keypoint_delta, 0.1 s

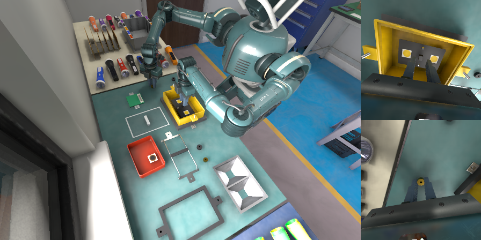R -123 667 742, 0 100 1, 91 0 -43, 18. L 49 625 583, 0 100 0, 44 0 -90, 27. Base. Camera 690, 4 80 60, 100 -5 0

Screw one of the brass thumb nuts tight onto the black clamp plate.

R500492500516500493484500507 L505463485505500498494500503 B500500500
